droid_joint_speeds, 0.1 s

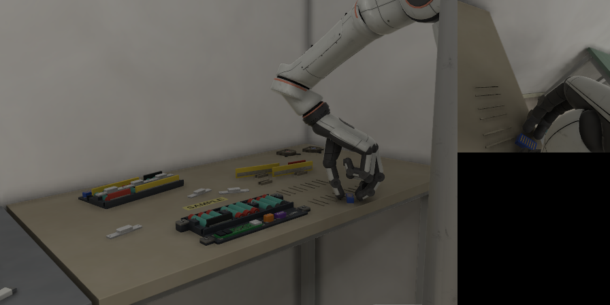R joints -31 21 97 -62 105 101, 537 146 824, 0 0 -100, -10 -100 0, 24, tips 22 44 177, 34 89 178, 9 90 178, -14 57 94, -30 55 85. Torso joints 334. Base. Camera -518 355 1149, 98 7 -21, 7 -100 -3

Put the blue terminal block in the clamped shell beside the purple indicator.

[0.00, 0.00, 0.00, 0.00, 0.00, 0.00, 0.84, 0.000, 0.030, 0.000, -0.003, -0.033, 0.000, 0.002, -0.030, 0.000, 0.000, 0.000, 0.000, 0.000, 0.000, 0.000, 0.000, 0.000, 0.000, 0.00]
